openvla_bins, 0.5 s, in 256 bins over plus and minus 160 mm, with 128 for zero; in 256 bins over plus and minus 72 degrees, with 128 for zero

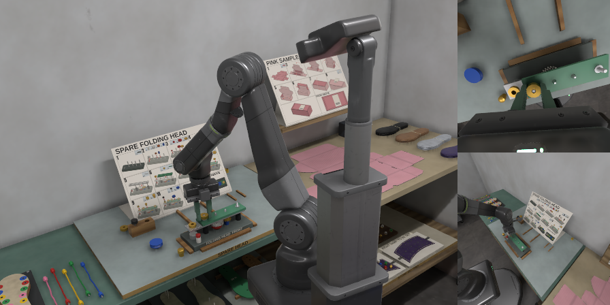R -84 212 1534, 7 92 39, 93 -20 30, 27. Base. Camera 1699, -7 -92 -39

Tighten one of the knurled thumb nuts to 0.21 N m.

128 128 128 135 226 170 0 128 128 128
